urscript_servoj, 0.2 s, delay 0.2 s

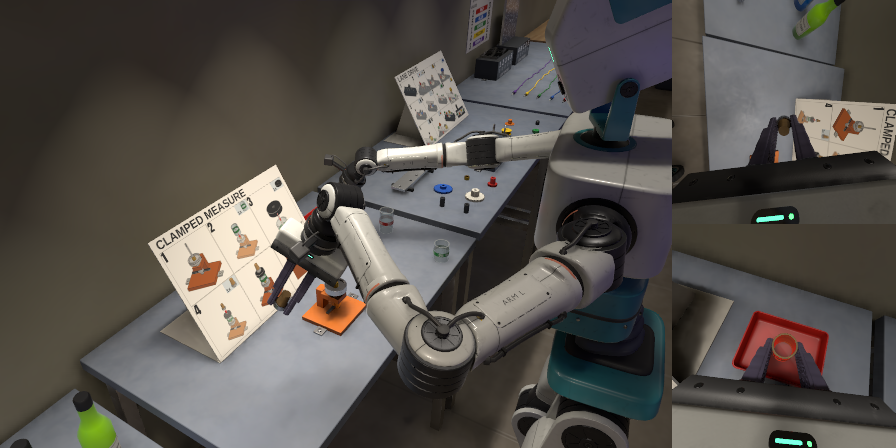R joints 68 12 -66 38 -131 52 23, 765 -183 35, 56 4 -83, 8 -100 0, 41. L joints 82 66 -71 110 -112 86 140, 538 356 213, 46 10 -88, 88 11 47, 24. Torso joints 389. Base. Camera 64 990 871, 41 -74 -53, -88 -47 -3
servoj([1.1915, 0.2157, -1.1487, 0.6607, -2.2818, 0.9133, 0.3966]) # right
rq_move(173) # right
servoj([1.4276, 1.1513, -1.2394, 1.9185, -1.9591, 1.4983, 2.4397]) # left
rq_move(207) # left
set_torso([0.389])
set_base([0.000, 0.000, 0.0000])

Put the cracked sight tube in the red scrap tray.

servoj([1.1916, 0.2162, -1.1484, 0.6607, -2.2808, 0.9137, 0.3953]) # right
rq_move(146) # right
rq_move(255) # left
set_base([0.000, 0.000, 0.0001])
